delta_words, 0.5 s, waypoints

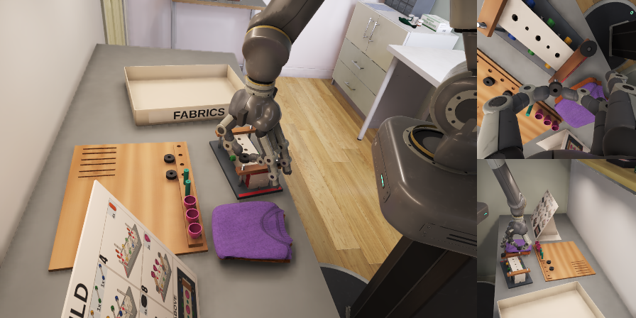R 83 479 608, 0 100 0, 86 0 -52, 19, tips 0 -24 158, 30 98 175, 0 18 160, -30 95 176. Camera 588, 9 62 78, 99 -14 0

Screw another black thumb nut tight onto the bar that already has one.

R down 5 tipaway 0 close 15t500508496i500501500m500489494r500500500
